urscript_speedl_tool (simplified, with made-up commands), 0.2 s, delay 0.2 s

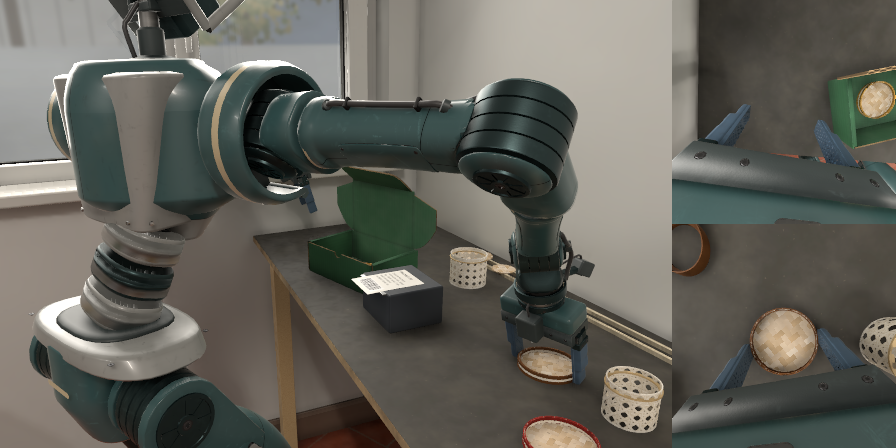R 316 437 705, 23 95 20, 64 1 -77, 90. L -81 328 1297, 27 96 6, 27 -2 -96, 90. Base. Camera 454, -1 29 96, 100 2 0

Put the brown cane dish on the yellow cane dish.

right: speedl(in_tool([0.061, -0.064, -0.173, 0.00, 0.00, 0.00]), a=5)
right: rq_move(53)
left: speedl(in_tool([0.000, 0.000, 0.000, 0.00, 0.00, 0.00]), a=5)
left: rq_move(47)
set_base([0.000, 0.000, 0.00])
